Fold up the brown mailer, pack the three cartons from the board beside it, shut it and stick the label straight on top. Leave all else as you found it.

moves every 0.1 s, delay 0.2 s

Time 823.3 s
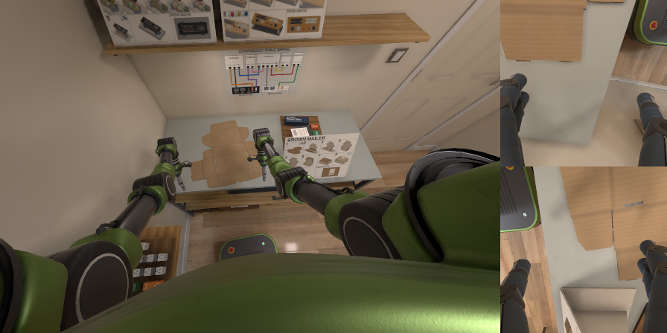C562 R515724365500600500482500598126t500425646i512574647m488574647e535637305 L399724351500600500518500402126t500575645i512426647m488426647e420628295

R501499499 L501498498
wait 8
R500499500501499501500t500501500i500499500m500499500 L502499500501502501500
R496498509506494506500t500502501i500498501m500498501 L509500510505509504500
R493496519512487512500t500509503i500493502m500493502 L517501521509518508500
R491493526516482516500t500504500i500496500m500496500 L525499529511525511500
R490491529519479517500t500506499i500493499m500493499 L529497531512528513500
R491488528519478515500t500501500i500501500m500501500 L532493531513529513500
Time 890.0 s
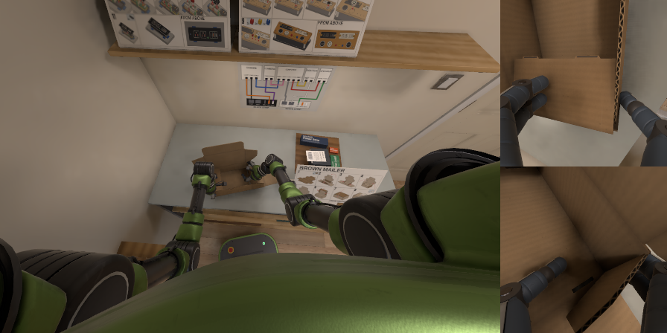C562 R488733366436563543528466590054t500471643i512543646m488543647e543648285 L446721336499594534503534406084t500551645i512451646m488448646e441652247

L490511484497526501500m500507501
L488508484497530500500m500511501
L487506487498531500500t500501500m500514502
L487504489498532500500t500503500m500516502
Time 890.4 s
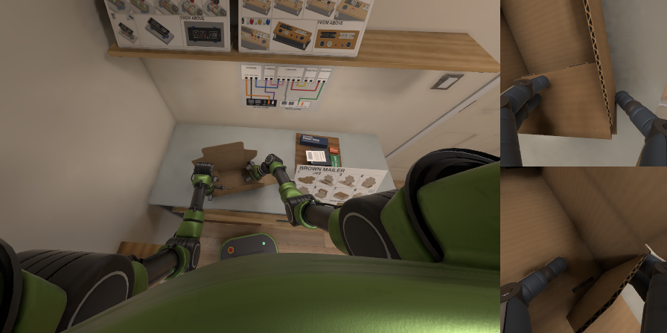C562 R488733366436563543528466590054t500471643i512543646m488543647e543648285 L445725332506596528477529407083t500547646i512451646m488442645e441652249

L488503491498531501500t500498500i500502500m500507502
L489502495499529502500t500493499i500505500m500507501
L490502500499525503500
L492502506500522503500t500494500i500505500m500508501
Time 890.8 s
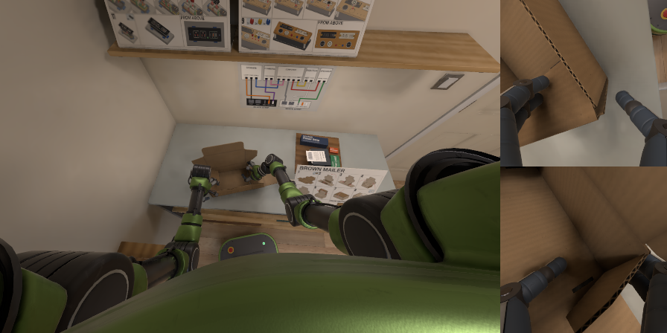C562 R488733366436563543528466590054t500471643i512543646m488543647e543648285 L442726330515596524449529419082t500547646i512452646m488443646e440653246

L494501510501520504500t500495500i500505500m500510501
L495501512502519504500t500496500i500505500
L496501514502517505500
L496500514502515505500i500503500
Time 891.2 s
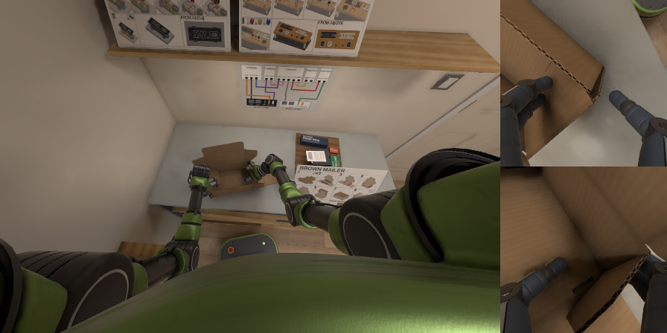C562 R488733366436563543528466590054t500471643i512543646m488543647e543648285 L440726332518596521429527435070t500539645i512457646m488448647e440652247

L497500514502512506500
L499500514503511506500t500496500i500506500m500507500
L500500513504509506500
L500500514504509506500t500496500i500507500m500506500
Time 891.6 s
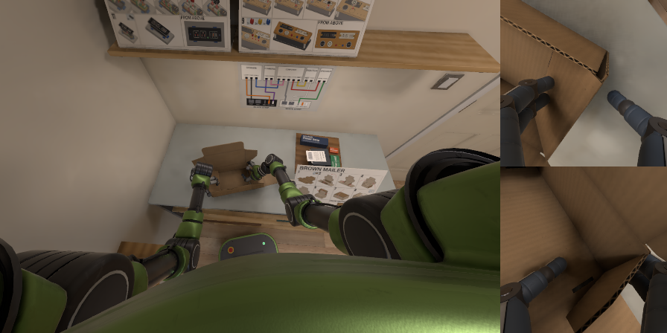C562 R488733366436563543528466590054t500471643i512543646m488543647e543648285 L439725337515596521417524450064t500537645i512458646m488453647e441652250

L500500513504508506500t500496500i500507500m500505500
L500500514504509506500t500496500i500507500m500505500
L500500513504509506500t500496500i500507500m500505500
L499500513503509506500t500496499i500508499m500504499
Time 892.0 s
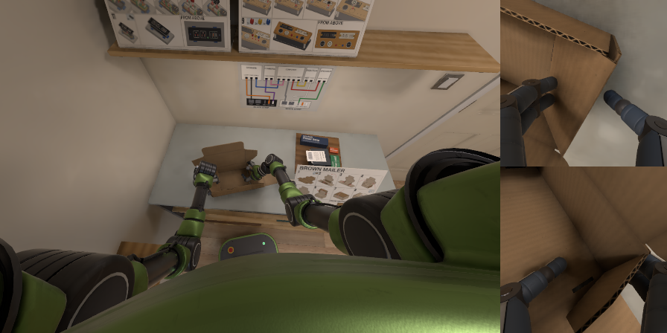C562 R488733366436563543528466590054t500471643i512543646m488543647e543648285 L439725341512596524411521459055t500532645i512462646m488458647e441652251

L500501512506509508500t500496499i500508499m500504499
L500503511511509511500t500496499m500503499
L501505509516508513500t500497500i500507500m500503500
L501508506519507513500
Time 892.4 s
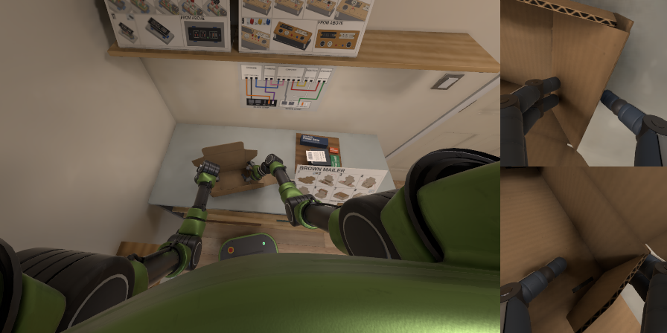C562 R488733366436563543528466590054t500471643i512543646m488543647e543648285 L439725345507596528406516470046t500528644i512466646m488463646e442652252

L501509504519505511500t500498500i500507500m500503500
L500511501518503509500t500497500i500506500m500503500
L499511499516501507500i500506500m500503500
L498513498514500506500t500497500i500505500m500503500
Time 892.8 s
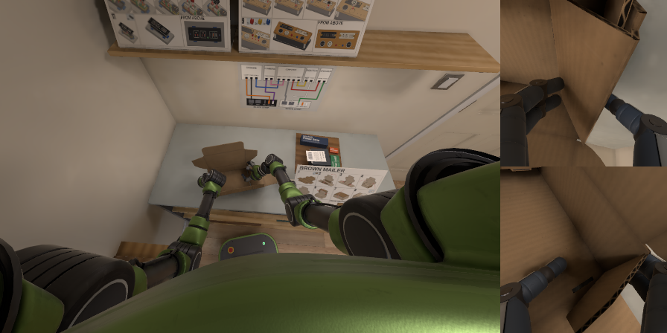C562 R488733366436563543528466590054t500471643i512543646m488543647e543648285 L440727348496587549402507480038t500524644i512471646m488467646e442653244

L497514498510499506500t500497500i500506500m500503500
L495516498506500507500t500496499i500507499m500503500
L494514498503500506500t500496499i500508499m500504500
Li500509499
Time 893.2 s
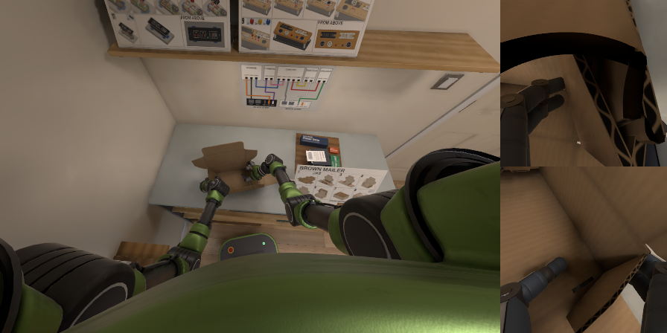C562 R488733366436563543528466590054t500471643i512543646m488543647e543648285 L439731348490580560402503480033t500520644i512471646m488470646e441653241

Lt500496499i500511498m500505499
Lt500495499i500512498m500504499
Lt500495499i500513498m500505499
L497503499t500495498i500514497m500505499
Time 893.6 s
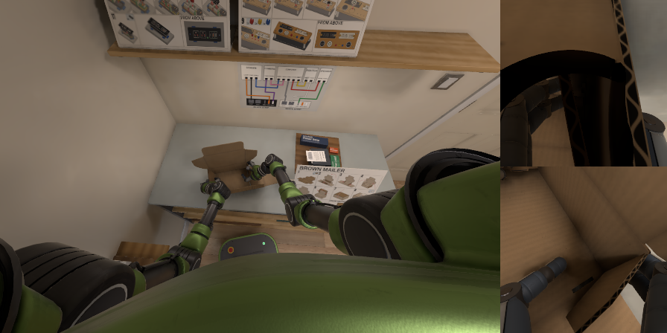C562 R488733366436563543528466590054t500471643i512543646m488543647e543648285 L438733348488579561402501481027t500517643i512471647m488474646e441653242

Lt500494498i500515497m500505499
Lt500493498i500516497m500505499
Lm500506499
Lt500492497i500517496m500506498
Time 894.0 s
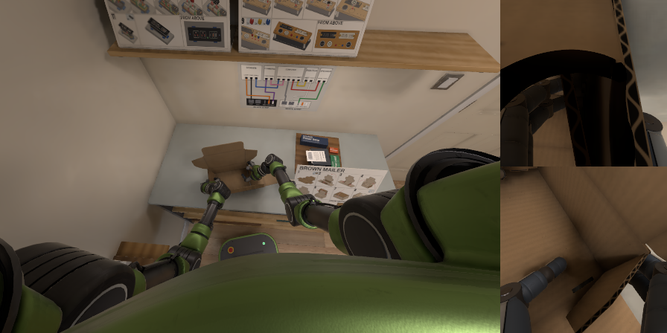C562 R488733366436563543528466590054t500471643i512543646m488543647e543648285 L438733348488579561402501481023t500514643i512473647m488476645e442653242

Lt500491496i500518495m500507498
L497504499501499501500t500490496i500519495m500508498
L497504499502499501500t500489496i500519495
R499511497 L497505499504500501500i500519495m500508498
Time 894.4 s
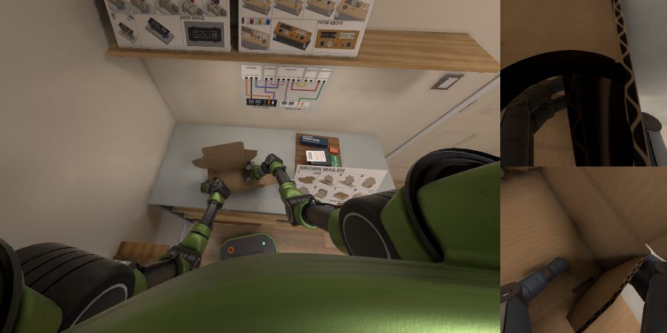C562 R488733366436563543528466590054t500471643i512543646m488543647e543648285 L438733348488578561402501480021t500514643i512474647m488478645e442653242

L497505499504500501500t500487495i500520495m500508498
Lt500486494i500520494m500509497
L498505499
Lt500484493i500519494m500509497
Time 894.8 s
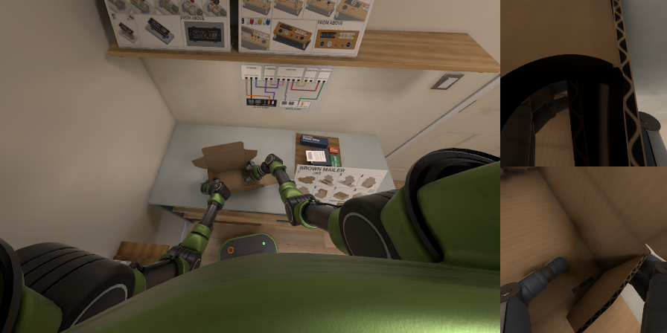C562 R488733366436563543528466590054t500471643i512543646m488543647e543648285 L438733348488577563402500480017t500513643i512478647m488480645e441653242

hold
Lt500483492i500519494m500509498
hold
hold
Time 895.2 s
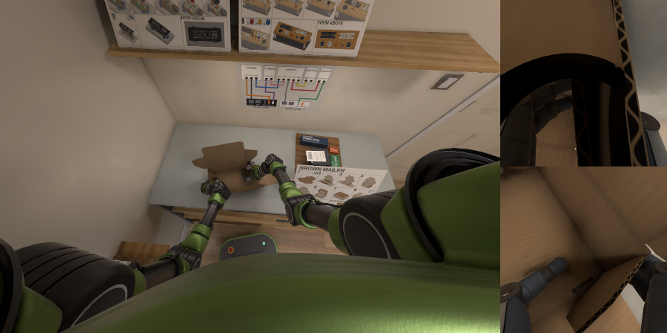C562 R488733366436563543528466590054t500471643i512543646m488543647e543648285 L438733348487577562402500480015t500512643i512479646m488482644e442653242

hold
hold
L498508498504501501500t500485494i500516495m500506498
L498511498506501501500t500488495i500513496m500504499
L498513498507500501500t500490496i500511496m500502499
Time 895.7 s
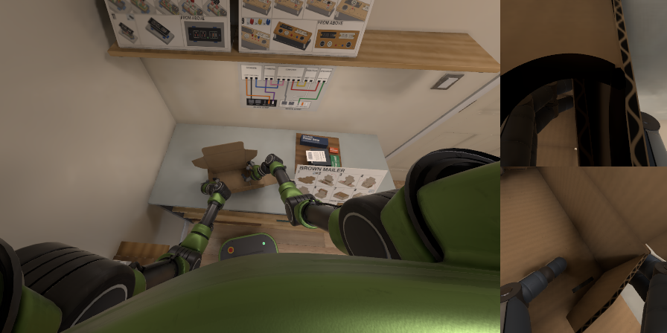C562 R488733366436563543528466590054t500471643i512543646m488543647e543648285 L438733348487577562402500480014t500512643i512480646m488483645e442653242

L498516498508500501500t500492497
L498518498t500493497i500509497m500501499
L498519498509501502500t500494498
L498519497i500503499m500499500
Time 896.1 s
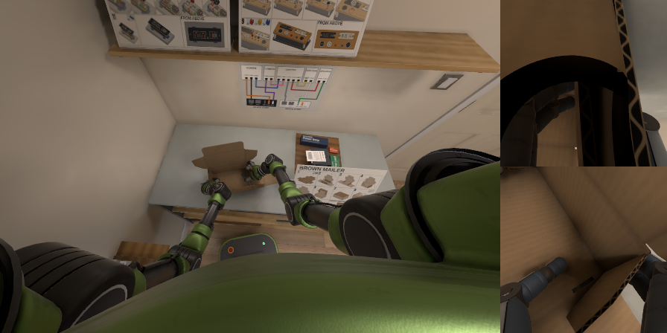C562 R488733367436563544528466590054t500471643i512543646m488543647e543648286 L438733349486576563402500479011t500513643i512485645m488484644e442653243

L497518497t500494498i500501500m500498501
hold
Lt500494498
L497519497508502503500
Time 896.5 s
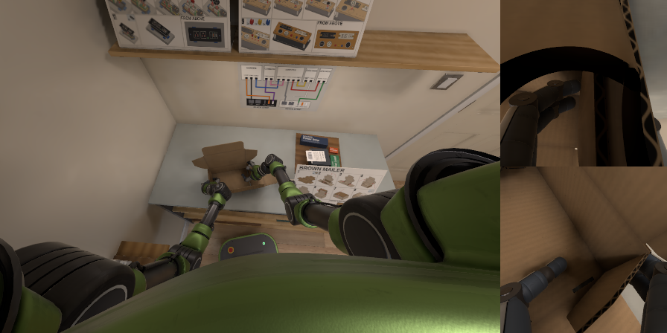C562 R488733367436563544528466590054t500472643i512543646m488543647e543648286 L438733349487575564402501478011t500514643i512489644m488483644e442653244

hold
Lm500499500
Li500499500
L497517497506503505500t500488496i500504499m500504499
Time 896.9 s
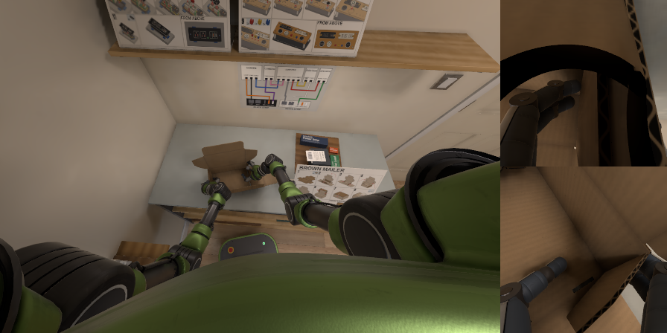C562 R488733367436563544528466590054t500472643i512543646m488543647e543648286 L438733349487575565403503478012t500515644i512489644m488483645e442653243

L496513497504503504500t500481492i500509497m500510497
L496509497502503504500t500481491i500509496
L497505498502502502500t500480491i500510496m500508497
L498503498503501500500
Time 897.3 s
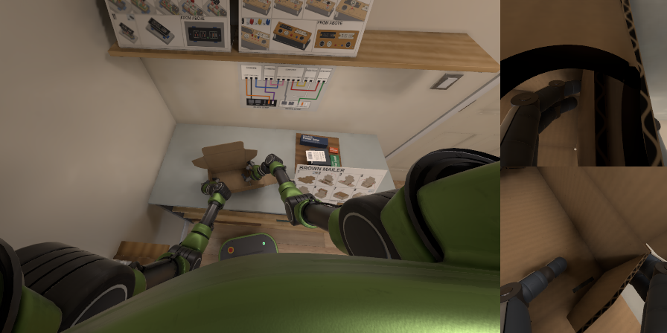C562 R488733366436563543528466590054t500471643i512543646m488543647e543648286 L438733348487577562402500479006t500513643i512490644m488489643e442653243

Lt500481491i500511496m500505498
hold
hold
Lt500482492i500512495
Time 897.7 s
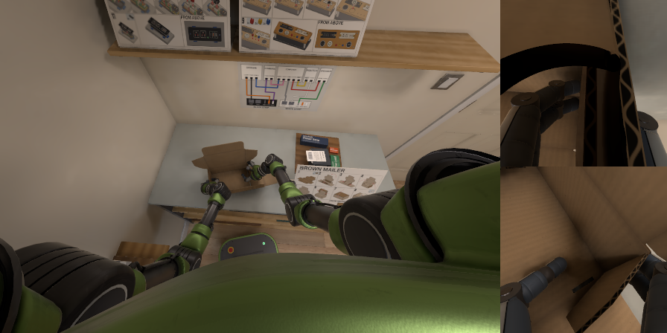C562 R489733366436563543527466590055t500471643i512543646m488543647e543648285 L438733348487577562402500479004t500511643i512490644m488490643e442653242

hold
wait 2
L500506499503500501500t500484492i500511495m500504498
L500509499505500501500t500487494i500509496m500502499
L500512498506500501500t500490496i500507498m500501500
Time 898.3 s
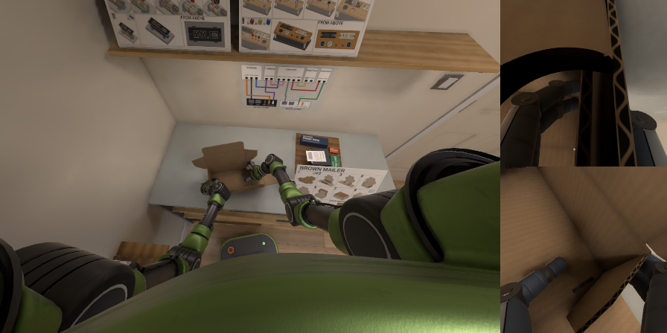C562 R489733366436563543527466590055t500471643i512543646m488543647e543648285 L438733348487576563402500480004t500510643i512490644m488489643e442653242

L500514498507500501500t500491496i500505498m500499500
L500516498507500502500t500492497i500504499m500498501
L500518498508500502500t500492497
Lt500493497i500503499m500498501
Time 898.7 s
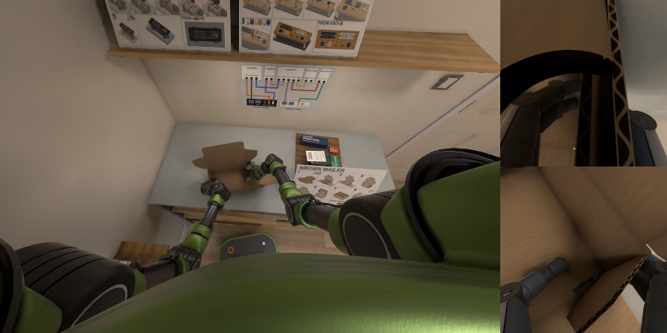C562 R488733367436563543528466590054t500472643i512543646m488543647e543648286 L438733348487575564402501480005t500511644i512489644m488488643e442653242

hold
hold
Lm500499500
Lt500493498i500502500
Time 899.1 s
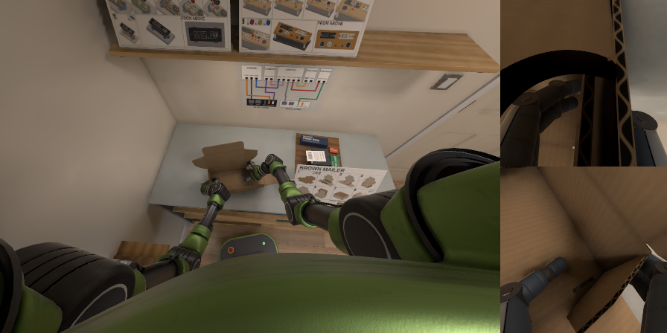C562 R489733367436563544528466590054t500472643i512543646m488543647e543648287 L438733349489575566402504479007t500512644i512490644m488486644e441653242

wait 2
L499521497507501506500m500499500
L499522497
L499523497507501507500
hold
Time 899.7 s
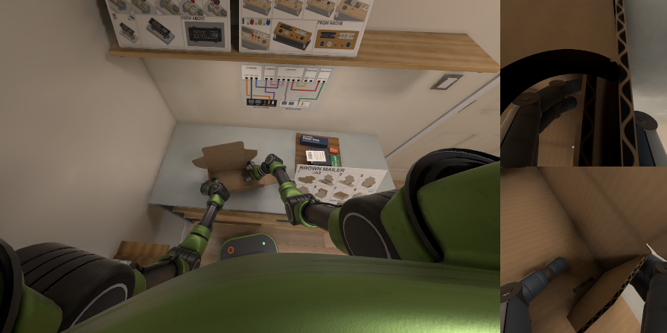C562 R488733367436563544528466590054t500472643i512543646m488543647e543648287 L438733349489574566403505478008t500512644i512490645m488485644e441653242

hold
hold
hold
L499519496501503509500t500487494i500506498m500504499
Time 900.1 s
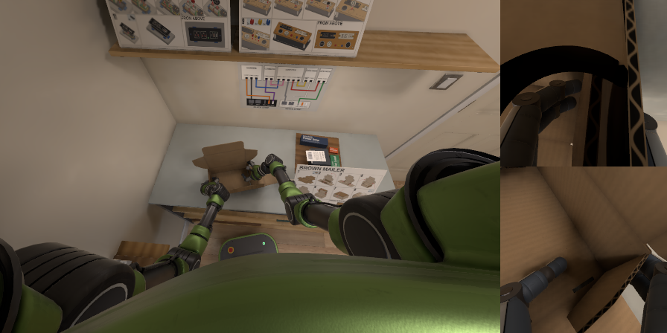C562 R488733367436563544528466590055t500472643i512544646m488543647e543648287 L438733350490572568403508477008t500513645i512490645m488485644e441653242

L499513496498503508500t500480490i500511495m500510497
L499509497496503508500
L500504498498502505500t500479490i500513495m500508497
hold
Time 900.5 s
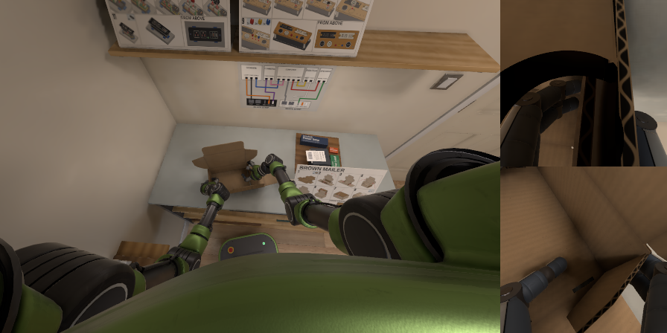C562 R488733367436563543528466590055t500472643i512544646m488543647e543648286 L438733349489576564402503480004t500511644i512491645m488489643e442653242

hold
Li500514494
L501504498
hold
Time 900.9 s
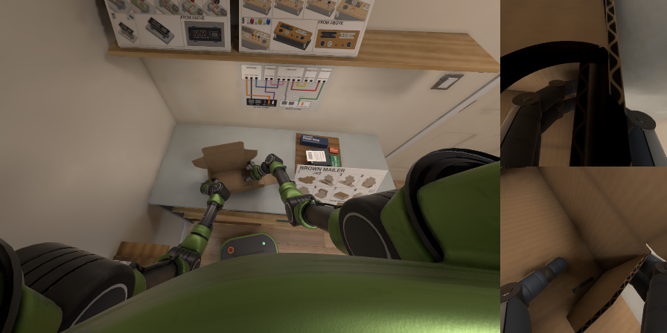C562 R489733366436563543527466590055t500471643i512543646m488543647e543648285 L438733348488576564402501481004t500510644i512490645m488489643e442653241

hold
L501507498502499501500t500484492i500511495m500505498
L501509498504499501500t500487494i500509496m500503499
L501512498505499502500t500488495i500508497m500502500
L500515498506500502500t500489496i500507498m500501500
L500517498507500502500t500490496i500506498m500499500
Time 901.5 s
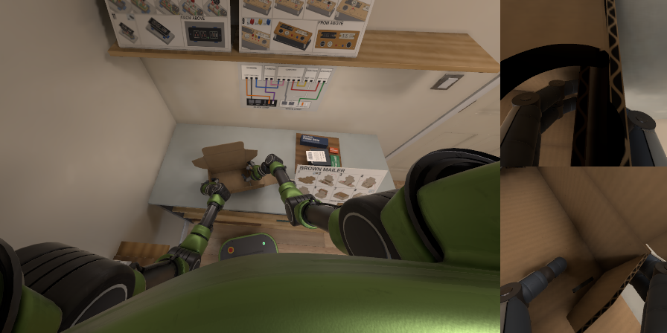C562 R489733366436563543528466590055t500471643i512543646m488543647e543648285 L438733348488575564402501480004t500511644i512489645m488489644e442653241

L500518497507499502500t500491496i500505498
L500519497507499503500
Li500504499
Lt500491497
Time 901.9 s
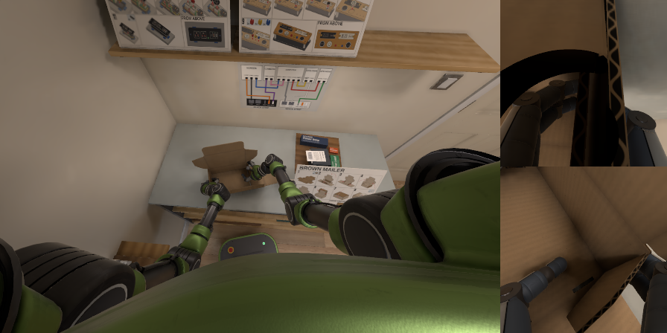C562 R488733367436563544528466590054t500472643i512543646m488543647e543648286 L438733349489575565402502481005t500511644i512490645m488488644e441653242

L500519497506500505500m500499501
Lt500492497i500504499
hold
hold
